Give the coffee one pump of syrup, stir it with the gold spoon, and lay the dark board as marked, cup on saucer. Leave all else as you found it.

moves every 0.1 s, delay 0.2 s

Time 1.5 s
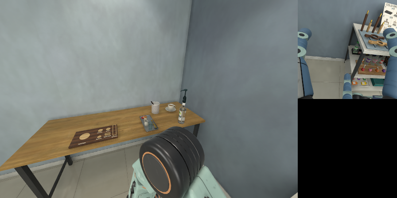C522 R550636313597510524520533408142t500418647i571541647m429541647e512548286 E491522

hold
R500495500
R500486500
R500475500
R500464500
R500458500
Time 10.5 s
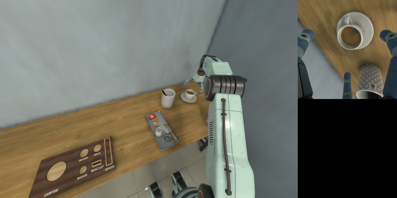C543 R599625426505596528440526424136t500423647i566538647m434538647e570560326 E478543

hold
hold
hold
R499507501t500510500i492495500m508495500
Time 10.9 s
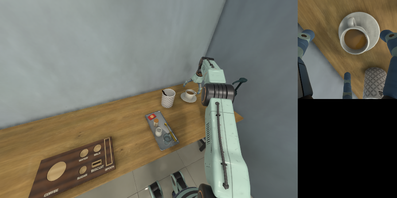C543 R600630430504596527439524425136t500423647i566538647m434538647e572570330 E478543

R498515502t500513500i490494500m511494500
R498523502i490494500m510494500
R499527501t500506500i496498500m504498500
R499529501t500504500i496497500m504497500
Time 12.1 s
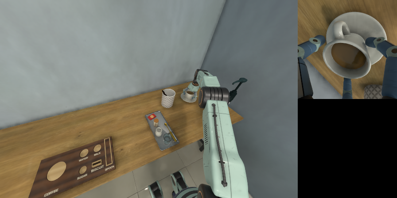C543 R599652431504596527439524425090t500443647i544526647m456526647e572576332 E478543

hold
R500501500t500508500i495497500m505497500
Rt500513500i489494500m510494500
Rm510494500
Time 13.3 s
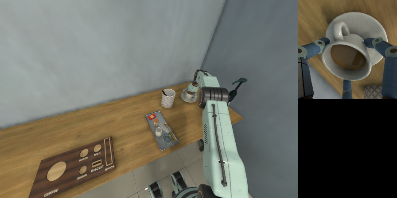C543 R599653431504596527439524425074t500454647i539522646m461522647e572576332 E478543

R500493499t500504500i488494498
R500485498500501500500m512494498
R497480492500505500500
R494480484500509500500i487495497m512495497
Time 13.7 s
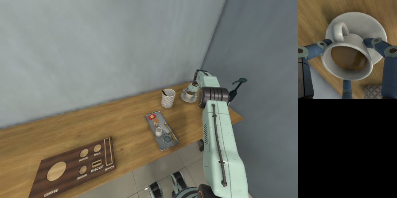C543 R599652430504596527439524425069t500458646i538521646m462521647e572576331 E478543

R492485476500513500500
R491492471500515500500
R490495470500516500500
R489496470499516500500i487496497m513496497
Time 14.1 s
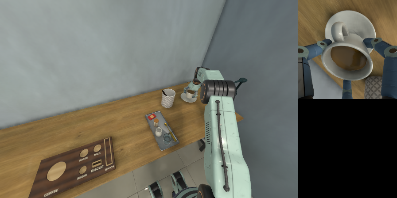C543 R597645424507596527430524433069t500458646i538521647m462521647e568562327 E478543

R489496470499516500500
R490496469499517500500
R492496469500517500500
R492496469500516500500
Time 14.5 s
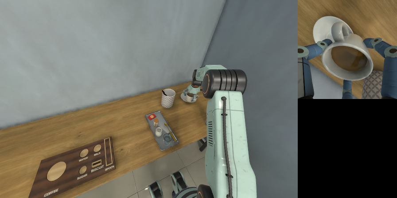C543 R592644411514596524416524452069t500459646i538521647m463522646e562548319 E478543

R493497470499516500500i486496497
R495497470499517501500
R497498470499516501500m513496498
R498498470499516500500
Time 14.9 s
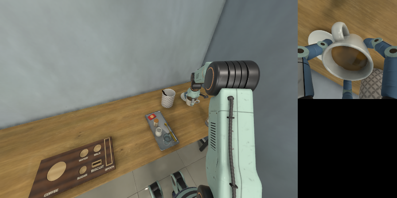C543 R589643397520596520406524475069t500459646i538522646m463522646e558539312 E478543

R498498470499516500500t500503500
R499498469499516500500i487496497m514495497
R501499469499516500500t500502500i486496497
R503499469499517500500m514496497
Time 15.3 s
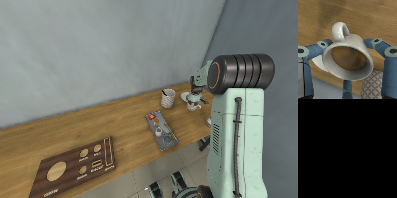C543 R588642384523596515403524499069t500459646i538522646m462522647e555532306 E478543

R504499470500517500500
R505500469500517500500
R505500469499516500500i487496497
R505500469499516500500
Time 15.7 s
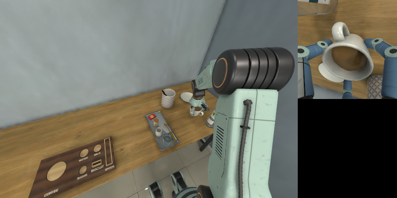C543 R589642370526596509406524523070t500459646i538522646m463523646e554528300 E478543

R505500469499516500500i486497497
R506502471500515501500
R508510478500513501500
R509518486499509500500
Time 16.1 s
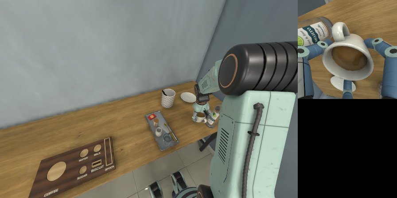C543 R592642356528596502414524545070t500459646i538522646m463523646e554524295 E478543

R508520494
R506516499t500501500m513496498
R503507501500500500500
hold
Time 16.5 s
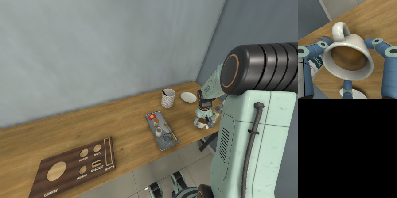C543 R595649349527596497421524556070t500459646i538523646m463523646e556525297 E478543

R499499500i485496497m515496497
hold
Ri486496497
hold
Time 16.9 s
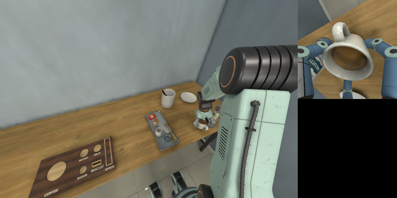C543 R596651350527596497421524557070t500459646i537523646m462523647e557526298 E478543

hold
hold
hold
hold
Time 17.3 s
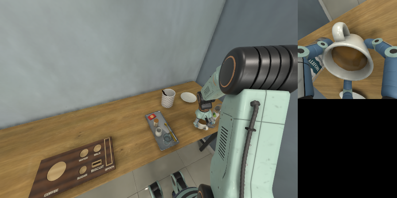C543 R596651350527596497421524556070t500459646i537523646m463523647e556526298 E478543

hold
hold
R505502500502500501500
R509504501503500503500
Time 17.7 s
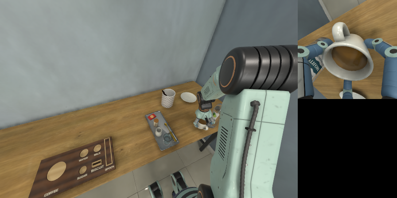C543 R596651350527596497421524556070t500459646i537523646m463523647e556526298 E478543

R511505501503500504500m514496497
R510505501503500503500
R506505501
R502504500
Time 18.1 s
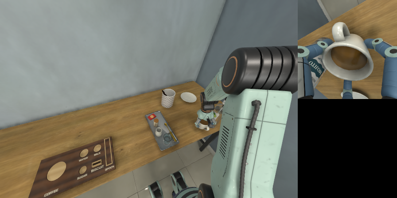C543 R599653350524597501420519557070t500459646i537523646m463523647e559527299 E478543

R500502500m515496497
Ri485496497
hold
hold
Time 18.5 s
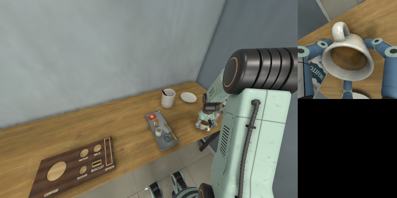C543 R601655350523597502420517557069t500459646i537522646m463522646e560528300 E478543

R500499500i488497498m512497498
R500500500t500501500i495499499m505499499
R500499500t500499500i501500500m499500500
R500497500t500497500i502502500m498501500
